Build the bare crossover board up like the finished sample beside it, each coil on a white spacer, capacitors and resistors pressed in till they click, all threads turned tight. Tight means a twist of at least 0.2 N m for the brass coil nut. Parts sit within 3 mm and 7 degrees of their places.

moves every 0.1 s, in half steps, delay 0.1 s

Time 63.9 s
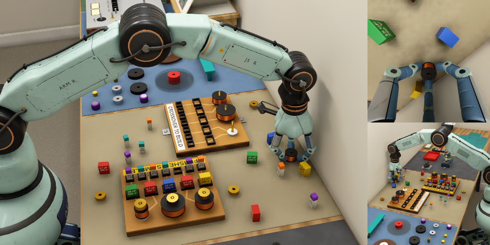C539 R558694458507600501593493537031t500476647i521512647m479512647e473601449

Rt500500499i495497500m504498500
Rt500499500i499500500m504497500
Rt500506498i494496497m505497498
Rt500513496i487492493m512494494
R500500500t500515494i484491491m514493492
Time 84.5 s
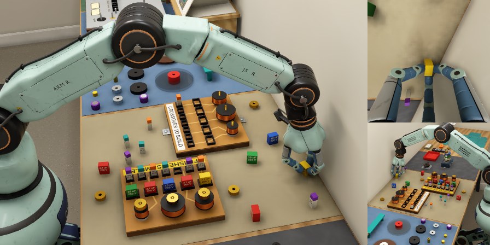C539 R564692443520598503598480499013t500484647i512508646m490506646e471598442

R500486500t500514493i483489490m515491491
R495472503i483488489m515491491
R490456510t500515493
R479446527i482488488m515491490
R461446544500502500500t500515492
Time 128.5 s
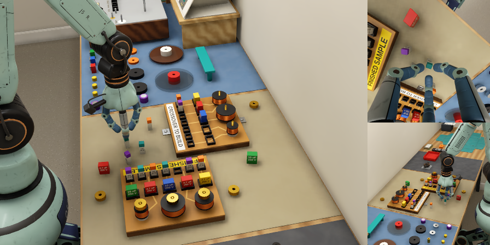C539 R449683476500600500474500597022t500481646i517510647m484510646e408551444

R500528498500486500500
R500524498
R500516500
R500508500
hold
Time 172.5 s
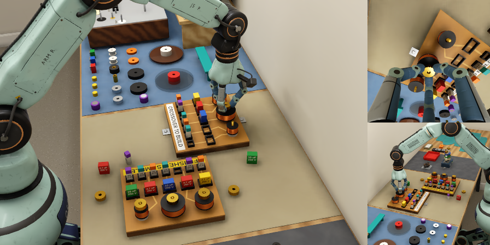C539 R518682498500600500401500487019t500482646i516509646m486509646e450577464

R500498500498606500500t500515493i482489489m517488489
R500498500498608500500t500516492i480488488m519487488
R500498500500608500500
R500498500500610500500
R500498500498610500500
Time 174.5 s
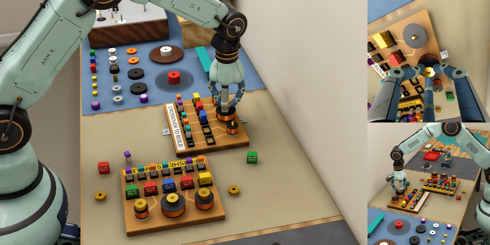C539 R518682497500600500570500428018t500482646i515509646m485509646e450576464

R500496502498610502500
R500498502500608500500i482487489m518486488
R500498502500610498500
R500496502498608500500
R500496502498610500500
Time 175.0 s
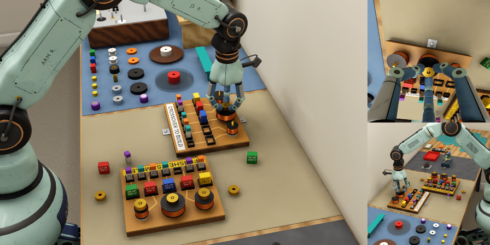C539 R518682497500600500474500404019t500482646i515509646m485508646e450577464

R500498502498600500500
R500498502500562500500
R500496502500524500500
hold
hold
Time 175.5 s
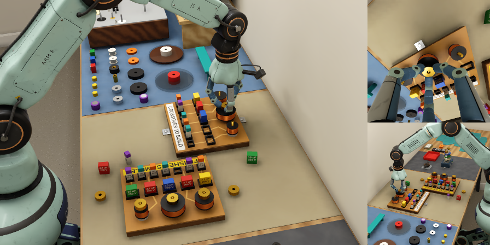C539 R518682497499600500424500435019t500482646i516509646m486508646e450577464

R500498500500494498500t500513494i486490492m513489491
R500498500500484498500t500504498i495496497m505496497
R500498500502450500500t500499500i501500500m499501500
R500500500502412500500t500497500i503501500m498502500
R500500500500394500500t500496500i503501500m497502500
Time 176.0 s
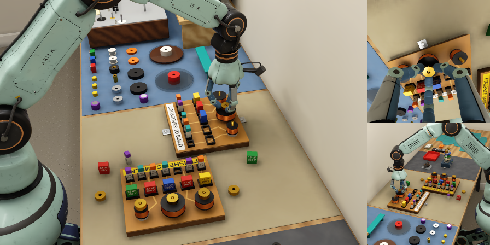C539 R518682497500600501444500417022t500481646i517510646m484509646e450576464

R500500500500392500500
R500500500500392500500t500499500i502501500m497502500
R500500500500392500500t500499500
R500500500502390502500i501501500m498501500
R500500500502394502500
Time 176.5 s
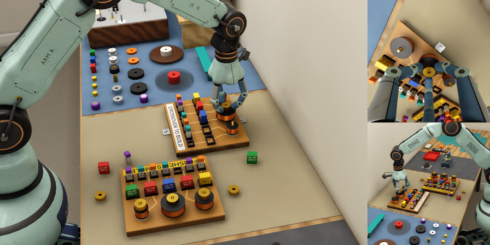C539 R518682497500600500543500410029t500477646i520511646m480511646e450576464

R500500500502394500500
R500500500500392500500
R500500500500392500500t500499500
R500502500502390500500
R500500500502390500500
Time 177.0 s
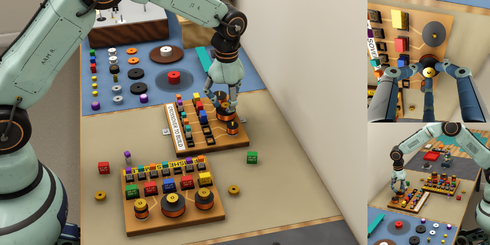C539 R518682498500600500599500488031t500476646i520512646m480512646e450577464

R500500500500392500500
R500500500500392500500
R500500500502390500500
R500500500502390500500
R500500500500392500500
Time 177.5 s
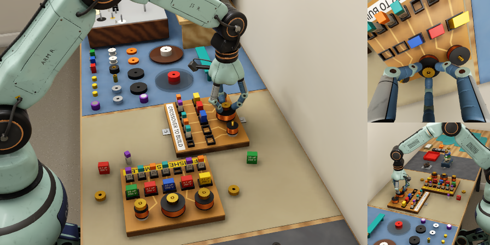C539 R518682497500600501561500579031t500476646i520512646m480512646e450576464

R500500500500392500500
R500500500500392500500
R500500500500392500500
R500500500502392500500
R500500500502392500500
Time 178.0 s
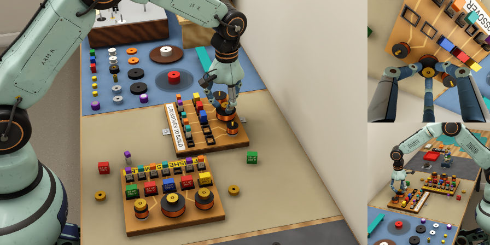C539 R518682497500600500464500593031t500476646i520512646m480512646e450577464

R500500500500392500500
R500500500500390500500
R500500500500392500500
R500500500502394500500
R500500500502400500500
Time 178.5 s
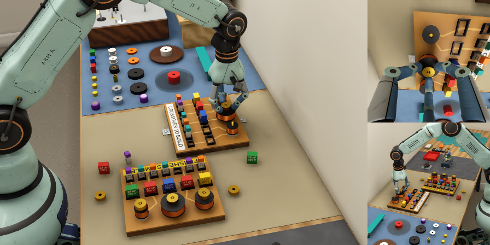C539 R518682497500600500400500509031t500476646i520512646m480512646e450577464

R500500500500434500500
hold
hold
hold
Rt500504500i496498500m504498500
hold
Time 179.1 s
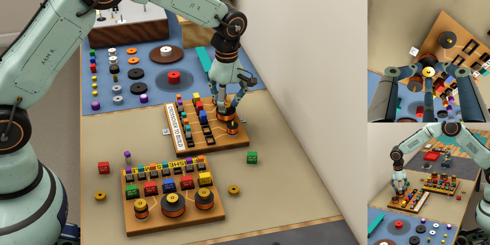C539 R518682497500600500402500480031t500476646i520512646m480512646e450577464

Rt500504500i496498500m504498500
Rt500504500i496498500m504498500
Rt500504500i500499500m504498500
Rt500499500m504497500
Rt500505497i491495496m507496496
Rt500511495i484491492m513492492
R500500500500524500500t500513494i483491491m514492491
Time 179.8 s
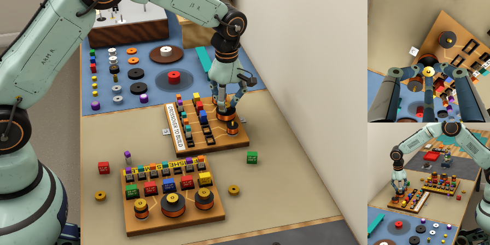C539 R518682498500600500402500480020t500481646i516509647m486509646e450577464

R500500500500568500500t500512495i485491492m513492492
R500500500500598500500
R500498498500608500500t500512494i484491491m513491492
R500498498498610500500t500514493i482490489m515489490
R500500500498610500500t500516492i481488488m518488488
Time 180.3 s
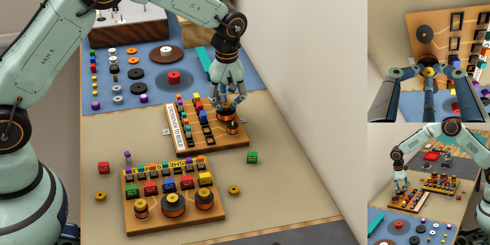C539 R518682498500600501414500552019t500482646i515509646m486509646e450577464

R500498500498610500500t500516492i480487487m519488487
R500498498500610500500m519488488
R500498498500608500500
R498498498498610500500
R498498500498610500500
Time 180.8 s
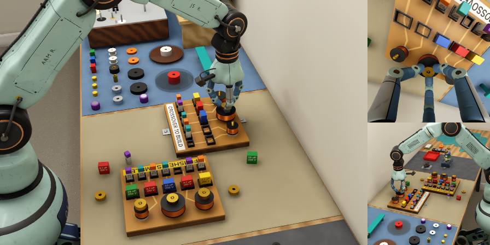C539 R519682498500600500500500600018t500482646i515509646m486509646e450577464

R498498500500608500500
R498498500500610500500
R498498500500610500500
R496498499500610500500
R496498499500610500500i481487488m518487488
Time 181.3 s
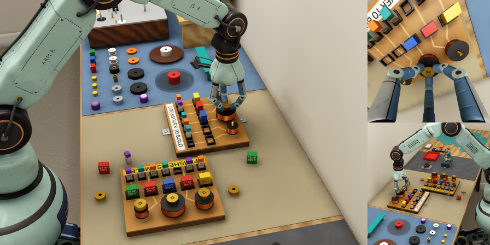C539 R519682497500600500585499552018t500482646i515509646m486509646e450577464

R498498500500610502500
R498498502500610502500
R498498502498610500500
R496498501498612500500
R498498502500610500500
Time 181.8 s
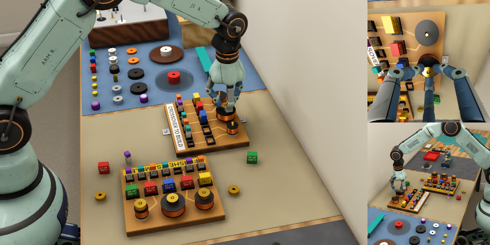C539 R519682497500600500588500453018t500482646i515509646m486509646e450577464

R498498502500610500500
R498498502500610500500
R497498504498610500500m518486488
R499498504498610500500
R500498502500610500500
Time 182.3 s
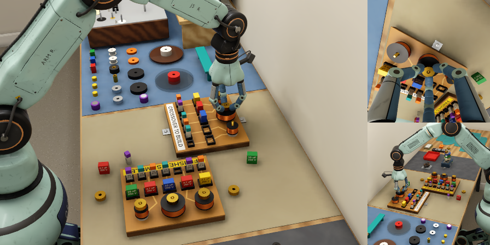C539 R518682497500600500505500400018t500482646i515509646m486509646e450577464

R500498502500610500500
R500498502500610500500
R500498502500584500500
R500498502500540500500
Rt500514494i484489490m514487490
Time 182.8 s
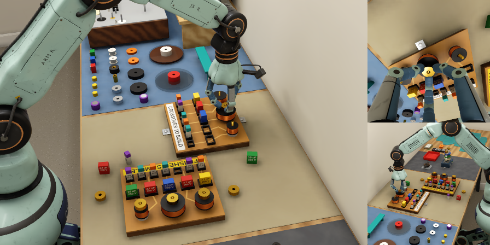C539 R518682497500600501426500433018t500482646i515509646m486509646e450577464

Rt500512495i486490492m512488492
R502498502500500500500t500514493i484489490m514487490
R502498502t500516492i482488488m516487489
Rt500517492i481487488m518486488
R502498502500496500500t500508497i490493495m509493495
R502498500500494500500t500499500i500499500m500499500
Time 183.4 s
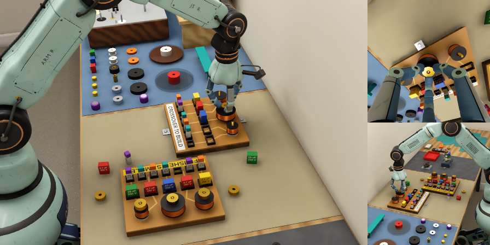C539 R518682497500600500425500434018t500482646i515509646m486508646e450577464

R502500500500468500500t500498500i502501500m498501500
R500500502500428498500t500496500i503502500m497502500
R500500502502402500500
R500500500502394500500i502500500
R500502498500390500500i502500500m498501500
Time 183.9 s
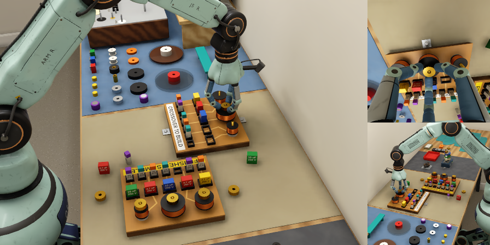C539 R518682498500600500462500407026t500478646i518511647m483510646e450577464

R500500500500392500500
R500500500500394500500m498501500
R500500500502392500500t500499500i501501500
R500500500502390500500
R500500500500392500500m499500500
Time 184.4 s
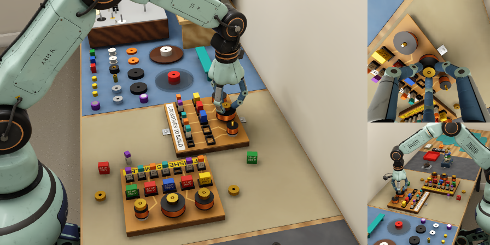C539 R518682498500600500560500420030t500477646i520511647m480512646e450577464

R500500500500392500500
R500500500500390500500
R500500498500392500500
R500500500502392500500
R500500500502392500500
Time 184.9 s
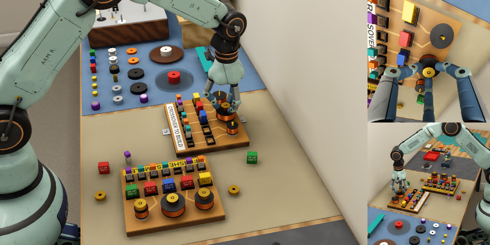C539 R518682497501600500600499509031t500476646i521512647m480512646e450576464

R500500500500392500500
R500500500500392500500
R500500500500392500500
R500500500500392500500
R500500500500392500500
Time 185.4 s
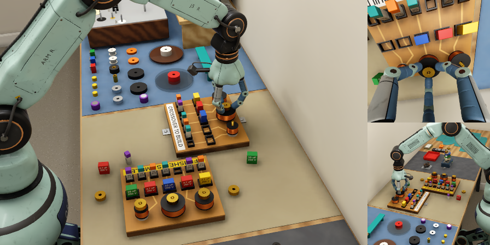C539 R518682497500600501544499590031t500476646i521512647m480512646e450576464

R500500500500392500500
R500500500500392500500
R500500500500392500500
R500500500502390500500
R500500500502392500500
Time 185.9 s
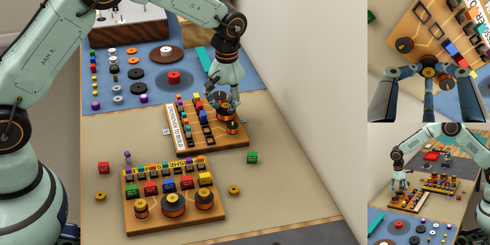C539 R518682497500600500446500584031t500476646i521512647m480512646e450577464

R500500500500390500500
R500500500500394500500
R500500500500394500500
R500500500500418500500
R500500500502460500500
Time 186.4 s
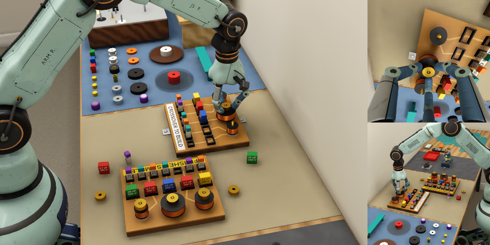C539 R518682497500600500400500498031t500476646i521512647m480512646e450577464

hold
R500500500
hold
Rt500510500i495497500m504498500
hold
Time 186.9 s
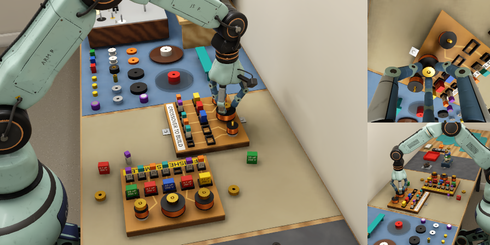C539 R518682497500600501402500481031t500477646i520512647m480512646e450577464

Rt500505500i495497500m504498500
Rt500498499i499499499m504498500
Rm504498500
Rt500508497i492496496m505497497
Rt500519492i481490490m516491490
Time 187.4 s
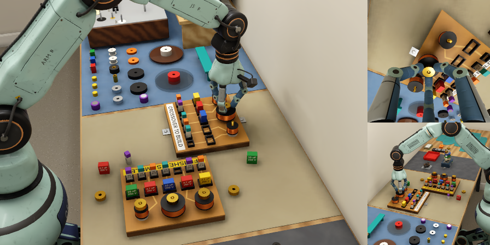C539 R518682497500600501402500481023t500479647i517510647m484509647e450577464

Rt500523489i475486485m521488485
R498500500498524500500t500522489i475486484m523486485
R498498500498568500500t500523488i473484482m525485482
R498498502500598500500t500525485i470484479m528483479
R498498502500610500500t500527484i469484477m529482477
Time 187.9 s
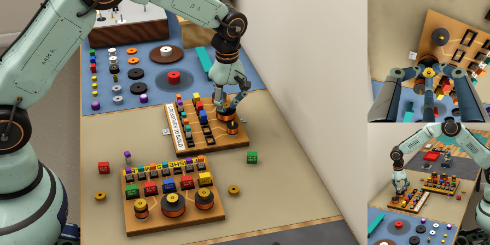C539 R518682497500600500403500523018t500483646i515507646m486509646e450577464

R498498502500612500500i469485478
R500498502500612500500m528481478
R500498502500610500500
R500498502498612500500
R500498502498612500500
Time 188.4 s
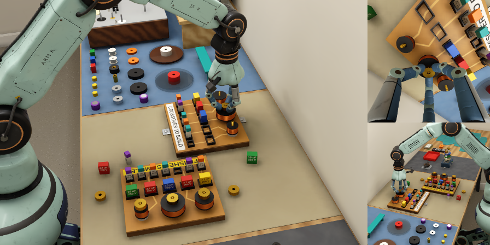C539 R518682497500600500460500592017t500483646i515507646m485509646e450576464

R500498502500612500500
R500498502502608500500i469487478m528480477
R500498500500610500500
R500498500500610500500
R500498500500610500500
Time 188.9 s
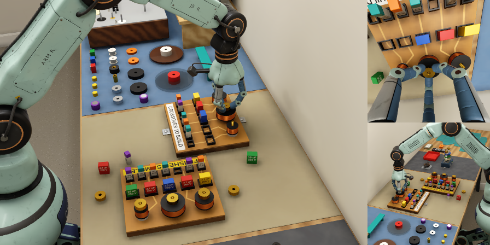C539 R518682497500600500567500575017t500484646i515508646m485509646e450576464

R502498500500610500500
R502498500500610500500
R500498500500608500500
R500498500500610500500
R500498498498608500500
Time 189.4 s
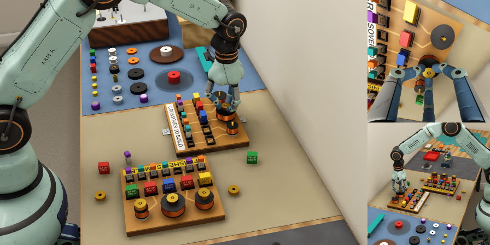C539 R518682498500600501600500492017t500484646i515508646m485509646e450577464

R500498498498612500500
R500498498500610500500
R498498498500608500500
R498498498500608500500t500526485i469487479m529479476
R498498498500612500500
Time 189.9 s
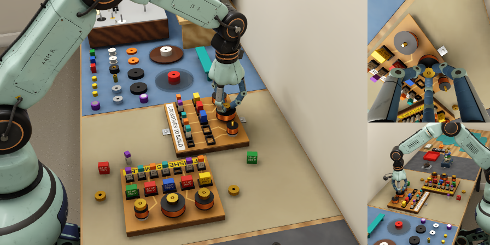C539 R519682498500600500544500410017t500484646i515508646m485509646e450577464

R498498500500610500500
R498498500498608502500
R496498499498610502500
R496498499498610500500
R496498499500586500500
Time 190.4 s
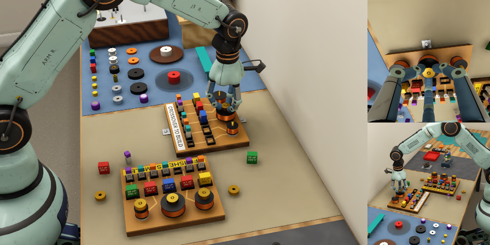C539 R519682497500600500446500416017t500484646i514508646m484508646e451577464

R496496501500540500500
R498498502500510500500
hold
hold
R496498501500494500500t500514493i483493491m516489490
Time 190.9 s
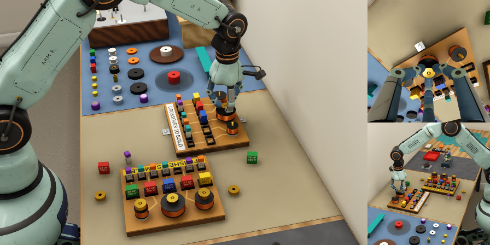C539 R519682497500600501424501435017t500484646i514508646m484508646e450577464

R496498501500484500500t500501500i499500500m501500500
R496500501500448500500t500498500i502501500m498501500
R498500502500412500500t500496500i503502500m497502500
R498500502500394502500t500495499i504502499m496503499
R498500500500390502500t500495499i504502500m496503500
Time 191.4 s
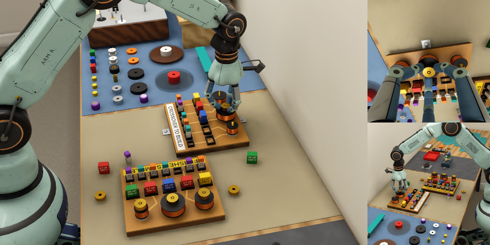C539 R518682497501600500462501408025t500480647i517510646m482510646e450576464

R500500500500392500500t500497500m498501501
R500500500502392500500
R500500500502390500500
R500500500500392500500
R500500500500392500500
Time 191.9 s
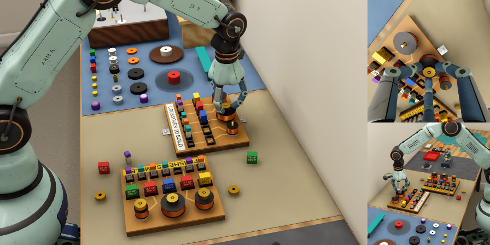C539 R518682497500600500559500419032t500476647i521512646m479512647e450577464

R500500500500392500500
R500500500502392500500
R500500500502390500500
R500500500500392500500
R500500500500392500500
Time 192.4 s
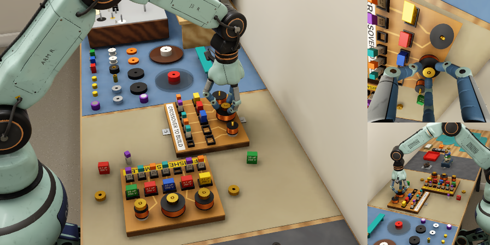C539 R518682497500600501598499518032t500476647i521512646m479512647e450576464

R500500500500390500500
R500500500500392500500
R500500500500390500500
R500500500500392500500
R500500500500390500500
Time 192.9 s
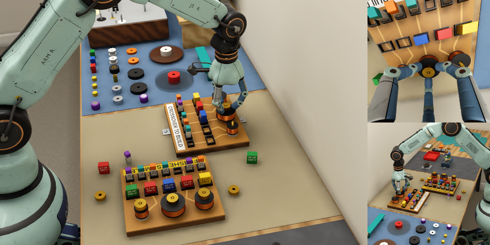C539 R518682497500600500545499589032t500476647i521512646m479512647e450576464

R500500500500390500500
R500500500500390500500
R500500500500390500500
R500500500500392500500
R500500500500392500500
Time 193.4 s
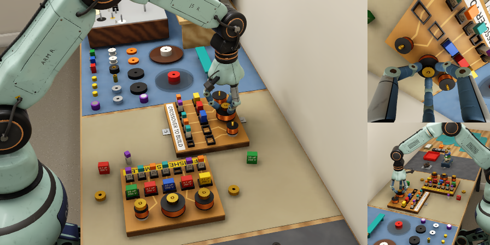C539 R518682497501600500446500584032t500476647i521512646m479512647e450576464

R500500500500394500500
R500500500500392500500
R500500500500390500500
R500500500502398500500
R500500500502438500500
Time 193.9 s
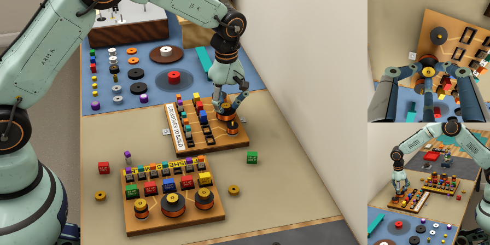C539 R518682497501600500400501498032t500476647i521512646m479512647e450577464

R500500500500478500500
hold
hold
Rt500510500i492495500m505498500
hold
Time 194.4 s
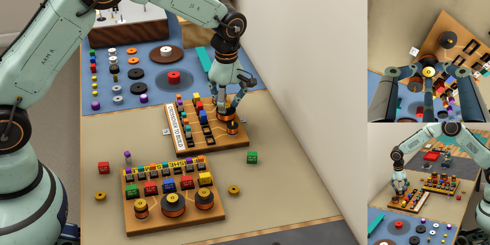C539 R518682498500600500402500480031t500476647i520512646m479512647e450577464

Rt500505500i496498500m505497500
Rt500499499i500500499m505497499
Rt500507497i493496497m506497497
Rt500517492i481489489m516491490
Rt500523489i474485484m522488486
Rt500523488i474485483m523487485
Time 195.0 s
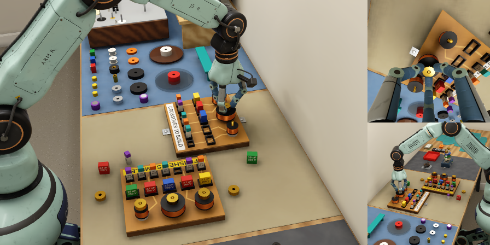C539 R518682498500600500402501480020t500482647i516509647m485508646e450577464

R498500500500522500500t500524487i472483480m525486483
R498500500500562500500t500526485i469481477m528485480
R498500500500588500500t500527484i468480475m529485478
R498498500500596500500
R498498500500600502500i469480476m530486478
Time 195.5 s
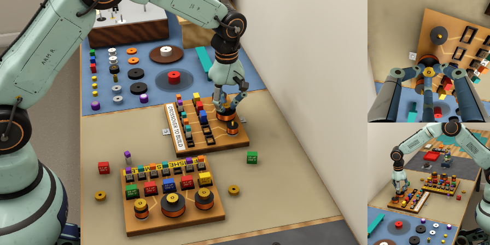C539 R518682498501600501402501518018t500483647i515510646m485507646e450577464

R498500500500598502500
R498498500500598500500
R498498500498600500500
R498498500500600500500i470479476m531487478
R498498502500598500500
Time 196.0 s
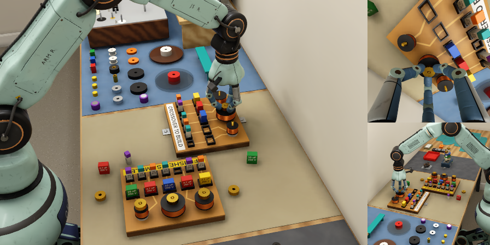C539 R519682497501600500455500589017t500483646i514510646m485507646e450577464

R498498502500600500500
R498498502500600500500
R498498502500588500500
R498498502500570500500
R498498502500558500500
